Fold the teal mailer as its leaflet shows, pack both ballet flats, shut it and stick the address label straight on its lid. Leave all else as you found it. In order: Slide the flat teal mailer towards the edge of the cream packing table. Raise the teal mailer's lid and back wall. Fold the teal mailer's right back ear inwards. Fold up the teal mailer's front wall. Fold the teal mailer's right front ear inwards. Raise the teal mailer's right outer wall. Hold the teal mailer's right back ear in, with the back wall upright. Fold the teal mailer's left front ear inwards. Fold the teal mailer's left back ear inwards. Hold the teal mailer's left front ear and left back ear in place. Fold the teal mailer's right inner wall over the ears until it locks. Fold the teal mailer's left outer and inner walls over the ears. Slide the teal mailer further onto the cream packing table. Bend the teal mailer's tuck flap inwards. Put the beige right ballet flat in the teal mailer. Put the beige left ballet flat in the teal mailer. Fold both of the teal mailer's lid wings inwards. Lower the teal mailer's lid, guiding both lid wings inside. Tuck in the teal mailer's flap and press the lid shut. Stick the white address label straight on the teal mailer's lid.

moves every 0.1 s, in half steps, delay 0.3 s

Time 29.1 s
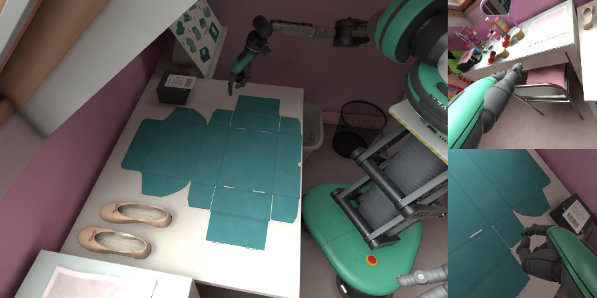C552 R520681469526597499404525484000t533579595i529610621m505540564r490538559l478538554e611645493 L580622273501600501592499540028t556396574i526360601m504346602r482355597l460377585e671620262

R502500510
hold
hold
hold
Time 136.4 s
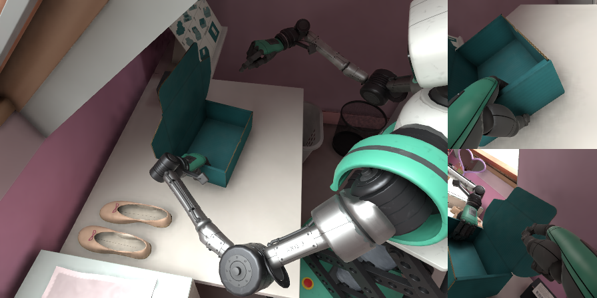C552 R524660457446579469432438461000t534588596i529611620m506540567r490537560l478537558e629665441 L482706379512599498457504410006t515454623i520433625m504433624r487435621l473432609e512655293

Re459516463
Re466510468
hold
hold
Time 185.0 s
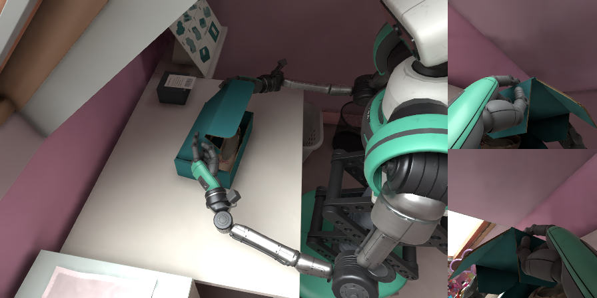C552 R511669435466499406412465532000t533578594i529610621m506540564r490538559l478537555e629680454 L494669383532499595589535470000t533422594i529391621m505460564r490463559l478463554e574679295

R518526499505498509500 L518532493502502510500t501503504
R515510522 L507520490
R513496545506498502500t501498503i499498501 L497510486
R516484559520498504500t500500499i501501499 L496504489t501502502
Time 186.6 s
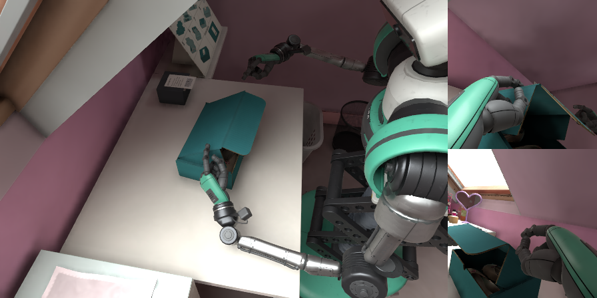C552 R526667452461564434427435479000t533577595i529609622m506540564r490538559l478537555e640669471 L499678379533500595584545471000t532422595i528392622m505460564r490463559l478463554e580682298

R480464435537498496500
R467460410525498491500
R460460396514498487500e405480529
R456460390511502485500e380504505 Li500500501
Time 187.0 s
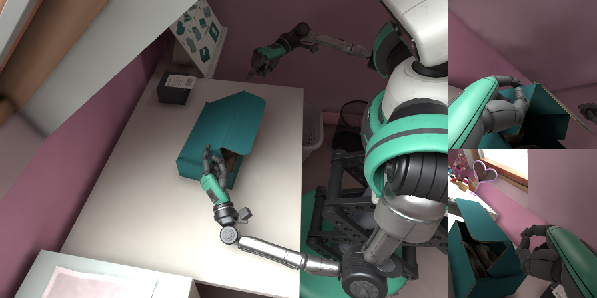C552 R528663451457582462432443455000t533577595i529609622m506540564r490538559l478537555e643660479 L500678379533500595584545471000t532422595i529391621m505460564r490463559l478463554e580682298

R455462387509508484500e366516481
R459464384508516486500e363518460 Li499501501
R461468383506526485500
R463474384506534487500
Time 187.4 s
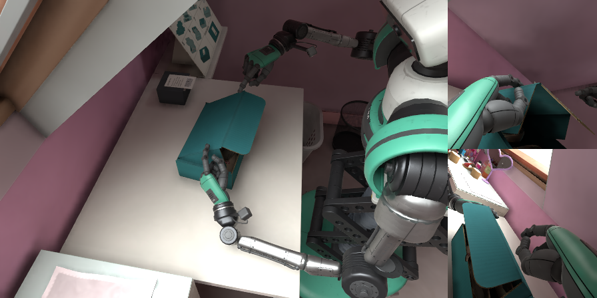C552 R520655431465590475427457446000t533577595i529609622m506540564r490538559l478537555e624655486 L499678379533500595584545471000t532422595i529391621m505460564r490463559l478463554e580682298

R465478389504538491500 Li500501500
R472482407503534493500
R483486434502524494500
R491494466501512498500
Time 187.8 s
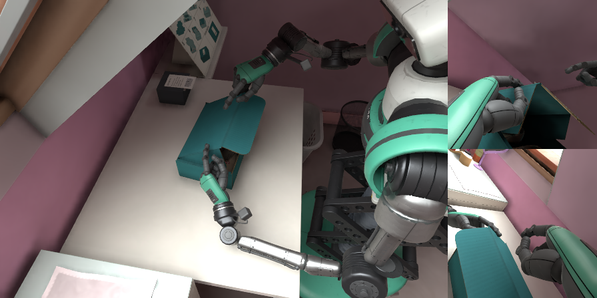C552 R511649407471595486415468459000t533577595i529609622m506540564r490538559l478537555e595657474 L499678379532500595584545471000t532422595i528390622m505460564r490463559l478463554e580682298

R498498490
hold
hold
hold
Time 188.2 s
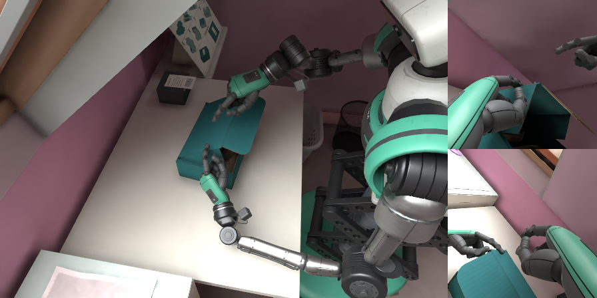C552 R507646393473596493407472475000t533577595i529609622m506540564r490538559l478537555e579656461 L499678379533500595584545471000t532422595i529390621m505460564r490463559l478463554e580682298

Rt500493509i499500500m500499505r500499501
Rt497470524i496499501m500501524r500496514l501497505
Rt490437531i494497502m499530554r499510546l501500531
Rt486425519i494497502m499554552r497546560l497526551
Rt485441503m499562531r498569543l492565540
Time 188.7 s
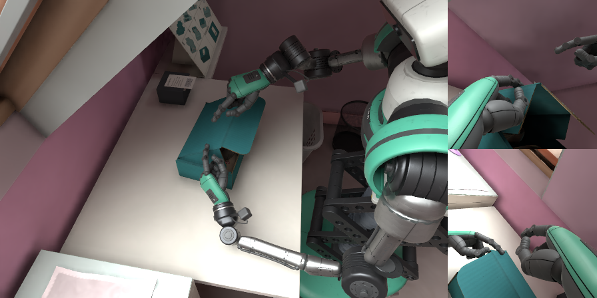C552 R507646393473596492407472475000t533576597i528609622m506539566r490538559l478537555e579656461 L499678379533500595584545471000t532422595i529390621m505460564r490463559l478463554e580682298

Rt491468495i498498501m499540507r499556515l494562516 Li499500501
Rm500518500r500526500l498539495
Rm500506499r500510498l500513494
Rl500506497
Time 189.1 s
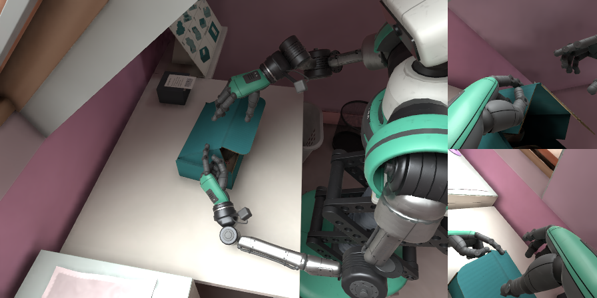C552 R507646393473596492407472475082t519500627i522607624m504588626r488577623l474564608e579656461 L499678379533500595584545471000t532422595i529390621m505460564r490463559l478463554e580682298

R499504497501502503500t500508501i500497501m500497500r500499499l500496502 Li500502500
R497520488498506510500t500514501i500492501m500491500r500491500l500495503
R495538476495508515500t500514501i500488501m500488500r500488500l500491504
R495552476497508516500t500506500i500488500m500488500r500488500l500496502
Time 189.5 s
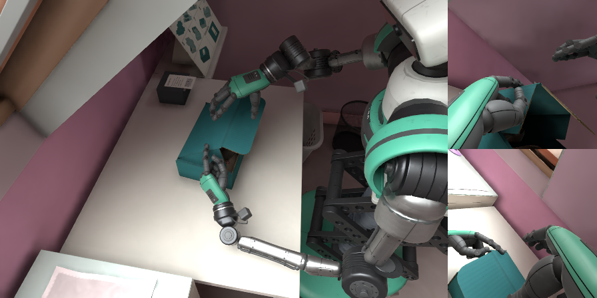C552 R507646393473596492407472475096t515488623i521606624m504606625r488606622l473601604e579656461 L499678378532500595584545471000t532422595i528389622m505460564r490463559l478463554e580682298

R495556482498506514500t500508500i500498500m500498500r500495500 L498498495
R498552490t501526499i500489501m500494500r500497500l500499501 L488494473e490494483
R502542496t500506500i500498500m500498500 L474490454498500506500e480488476
R503524499t500492500m500497500 L460490452488502517500
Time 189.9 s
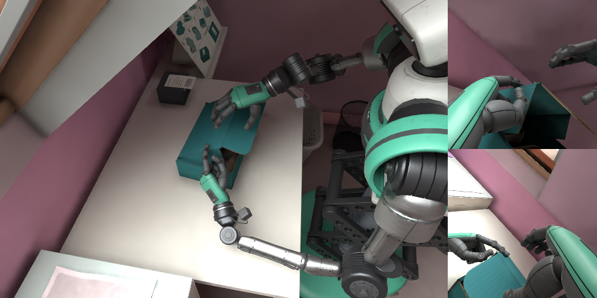C552 R505653389464593493409463480076t515502624i521593626m504594625r488593622l472593608e583661460 L499678379532500595584545471000t532422595i529390621m505460564r490463559l478463554e580682298

Rt499483500 L450492459478504530500i500499500
Rt499486499 L449496471472506540500
Rt499491499 L453500484468506543500
L455502489468506545500
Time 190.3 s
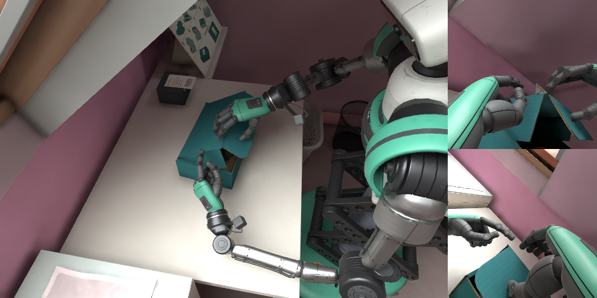C552 R505662387461592493410460481062t516513625i521588626m504590625r488591622l472592608e588665460 L494677371533505594582549469000t532422595i529391622m505460564r490463559l478463554e576679294

Rt500498500 L456500490468506545500
Rt500501500 L456500490468506545500
Rt500502500 L456502490468506545500
Rt500503500 L458502491468506543500
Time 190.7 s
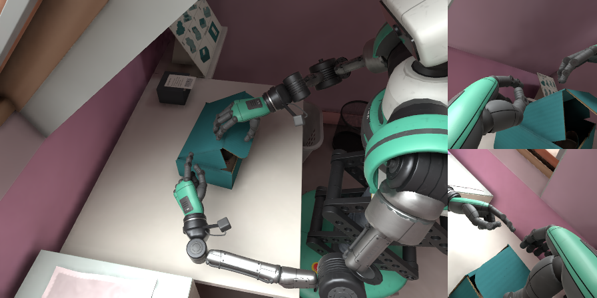C552 R505662388461592493410460481076t515499624i521590626m504590625r488591622l472592608e588665460 L483678366530536588562563453000t532422595i529390621m505460564r490463559l478463554e562674292

Rt500504501 L459502489468506543500
Rt500504501 L458504491468504545500e467470490
Rt500505501 L456508496467504542500
R498500499499500502500t500505500 L452520521462498532500
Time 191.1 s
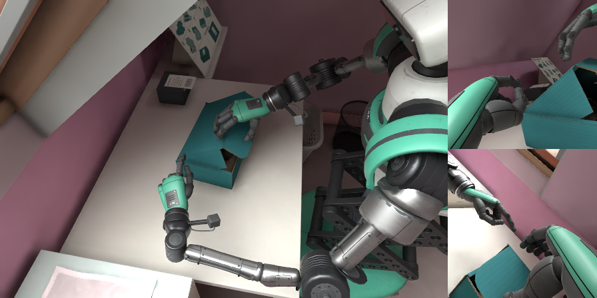C552 R505662388461592493410460481075t515499624i521590626m504590625r488591622l472592608e588665460 L474680363517564575537566434000t532422595i529390621m505460564r490463559l478463554e551668291

L450536546461490520500
Rt500504500 L463550560466486509500
R497504501 L482554562474486500500
R489520504 L508550547486490498500
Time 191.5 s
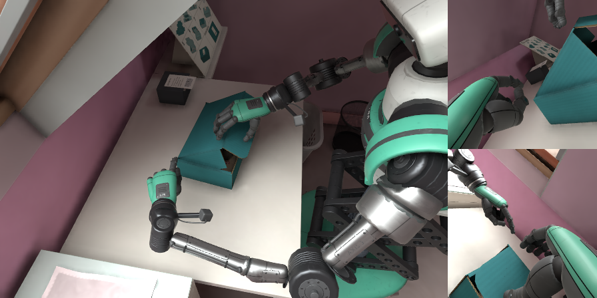C552 R505662387460592493410460481072t515503625i521590626m504590625r488591622l472592608e588665460 L463683363497584555517554418000t532422595i529390622m505460564r490463559l478463554e544662291

R480536507 L523538527
R472540510t499502500 L519520512
R467536512 L507504503
R466532514 L502500501
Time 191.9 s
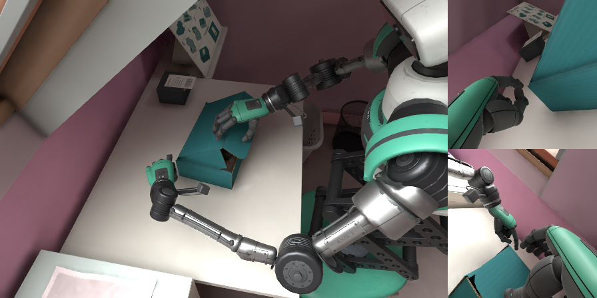C552 R504664388460591493410460482070t516504624i521590626m504590625r488591622l472592608e589665460 L458695374491593536523537410000t532422595i529390621m505460564r490463559l478463554e540662298

R471532511
R488536503t497503500
R503538497 Li502501500
R507526499t496504500
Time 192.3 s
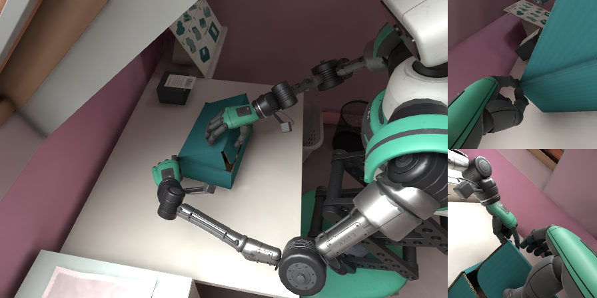C552 R498672390461592493410460482072t517503624i521590626m504590625r488591622l472592608e590666460 L461697376490593536523537410000t532422595i528389621m505460564r490463559l478463554e542663297

hold
Li502501500
Rt496504500i501497500 Li503501500
Rt496501500i501501500m500504500r500503500l500503499
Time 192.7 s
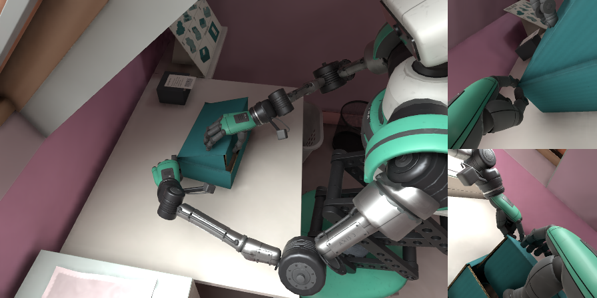C552 R497678390460591492410459482073t516503624i521591625m504590625r488591622l472592608e593668460 L461697376490593536524537410000t532422595i528389621m505460564r490463559l478463554e542663297

R502508501501500498500t496494501i501507500m500509500r500509500l500507497 Li503501500
R506512501502500496500t496487499i500511500m500514500r500514500l500510495e500498504
R509512500501500494500t496486497i500511499m500512500r500510500l500509496e499496506
R511512500501500494500t497490496i500510497r500507500 Li502502501
R512514498501498492500t500495498
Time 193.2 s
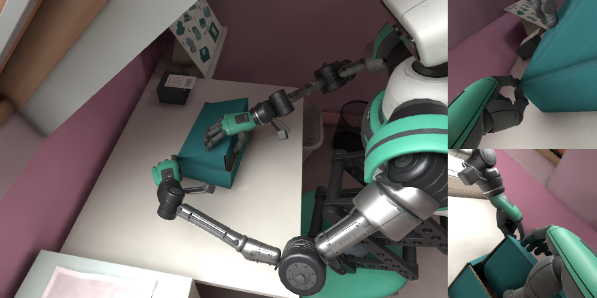C552 R498679390460591492410460482080t515500625i521595625m504594625r488595622l472596607e593668460 L461697376490593536524537410000t532422595i529390621m505460564r490463559l478463554e542663297

R514516497503498488500t503500501i500502499m500501500
R514520497504500486500i500497501
R514522497505500485500i500494502m500497501 Li501501500
R512524498503500484500i500492503m500495501
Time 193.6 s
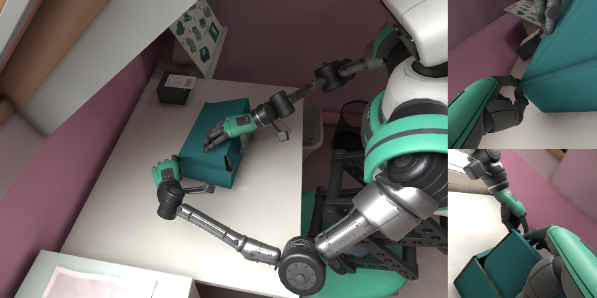C552 R500681390464593493409464482096t512486621i521611622m504608625r488607622l472604602e593668461 L461697376490593536524537410000t532422595i529391621m505460564r490463559l478463554e542663297

R511522500503500484500i500491503
R511518500504500486500i500491503m500494501
R509514500503500488500i500491502 Li500500501
R504512500502500490500i500492502m500495501
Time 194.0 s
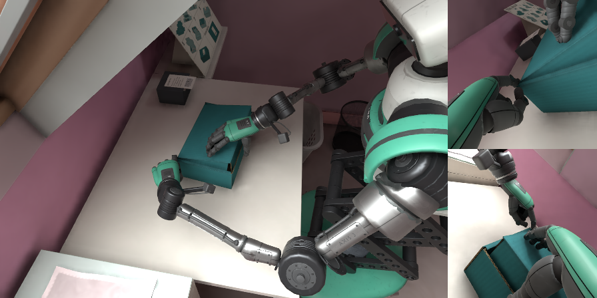C552 R503685390473596495406473481096t515487623i521609623m504610625r488607622l472604602e592668460 L461697376491593536524537410000t532422595i530391621m505460564r490463559l478463554e542663297

R504510500i500493502
R502506501500500496500i500494502 Li500499500
R502504501i500494501
Li500499499
